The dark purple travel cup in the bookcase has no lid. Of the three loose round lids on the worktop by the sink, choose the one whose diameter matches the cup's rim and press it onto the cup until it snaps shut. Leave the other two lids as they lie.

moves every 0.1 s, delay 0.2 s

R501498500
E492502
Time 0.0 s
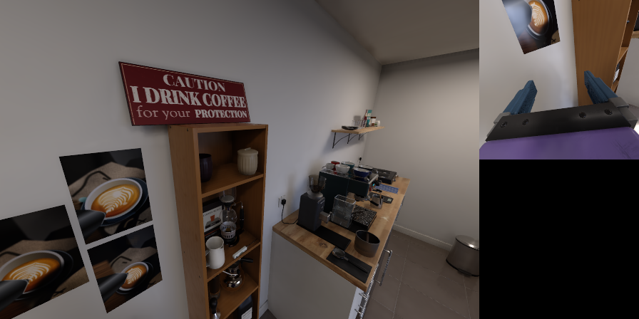C516 R396695315512507599599498488094e409636237 E453515

E471508
R502499500 E441516
E408524
E380532
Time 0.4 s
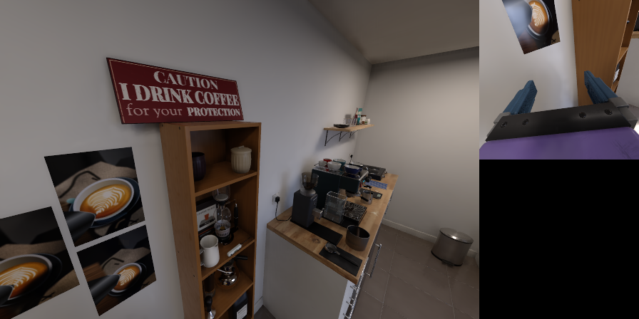C517 R388694304501507600600498499094e408636228 E447517

E359537
E348540
E348540
E358537
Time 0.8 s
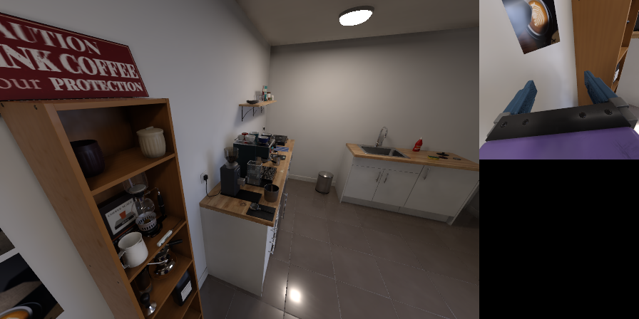C524 R365691244455507589589498545094e418633187 E420524

E379532
E408524
E443515
hold
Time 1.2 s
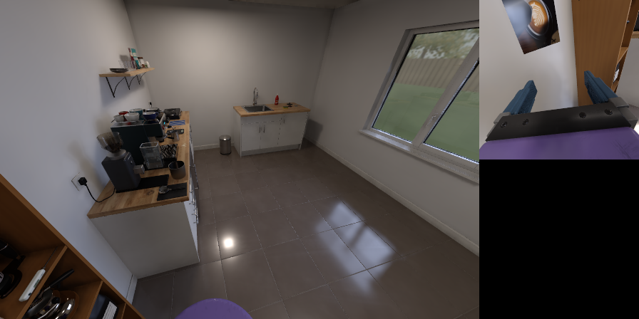C534 R382688161410507544544498590094e459629148 E383534

hold
hold
hold
hold
